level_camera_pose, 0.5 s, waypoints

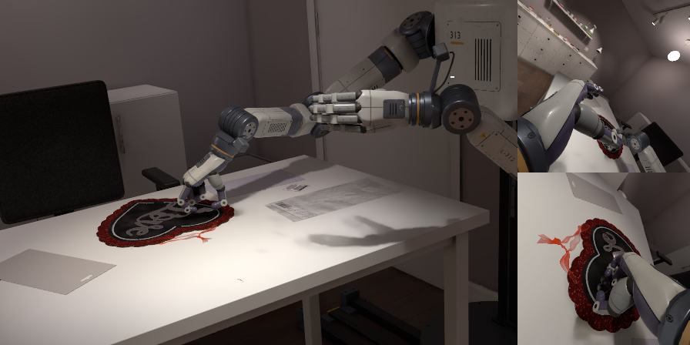R -172 508 1465, 0 100 0, -97 0 -25, 20, tips 17 22 107, 17 70 108, 6 45 64, -10 42 58, -22 42 52. L 126 233 1238, -70 7 71, 71 17 68, 96, tips 15 12 123, 21 -106 124, 4 -106 125, -13 -107 122, -28 -104 102. Camera 521, -2 28 96, 100 9 0
R457627616500600500403500475020t500500500i500500500m500500500r500500500l500500500 L531558560430507571571517568096t500500500i500500500m500500500r500500500l500500500

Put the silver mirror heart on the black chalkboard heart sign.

R456631615500600500403500475005t500503499i500495498
